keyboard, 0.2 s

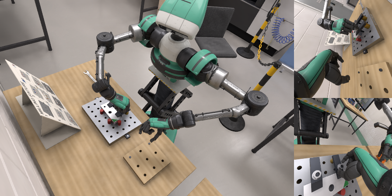R -15 875 664, 2 100 2, 100 -2 -4, 15, tips 15 26 124, 15 68 126, 7 44 74, -10 40 66, -21 39 60. L 116 820 476, -42 82 -39, 86 22 -46, 32, tips 15 -14 124, 15 -79 125, 6 -44 74, -10 -40 66, -21 -39 60. Base. Camera 970, 11 75 65, 99 -14 0

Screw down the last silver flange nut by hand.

R> r1 w1 q22 l1 L> x1
